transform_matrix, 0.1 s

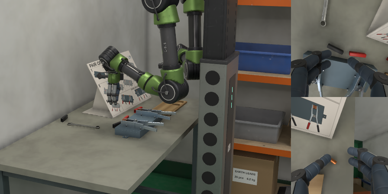R 309 -412 873, 56 -22 -80, 15 -92 35, 32, tips 0 -25 146, 12 24 147, -12 25 146. L 354 101 928, 2 -1 -100, 15 -99 2, 32, tips 0 25 145, 12 -24 147, -12 -24 147. Base. Camera -585 1971 1549, 37 -89 -28, -92 -39 0
right matrix: 0.817 0.151 0.557 0.309 0.318 -0.923 -0.217 -0.412 0.481 0.354 -0.802 0.873; gripper: 0.032; thumb: 0.000 -0.025 0.146; index: 0.012 0.024 0.147; middle: -0.012 0.025 0.146
left matrix: 0.988 0.152 0.016 0.354 0.152 -0.988 -0.014 0.101 0.014 0.017 -1.000 0.928; gripper: 0.032; thumb: 0.000 0.025 0.145; index: 0.012 -0.024 0.147; middle: -0.012 -0.024 0.147
base: 0.000 0.000 0.000

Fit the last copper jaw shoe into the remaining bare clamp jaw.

right matrix: 0.646 0.561 0.518 0.310 0.736 -0.636 -0.230 -0.413 0.201 0.530 -0.824 0.871; thumb: 0.000 -0.026 0.146; middle: -0.012 0.025 0.147
left matrix: 0.986 0.167 0.000 0.356 0.167 -0.986 0.002 0.105 0.000 -0.002 -1.000 0.929
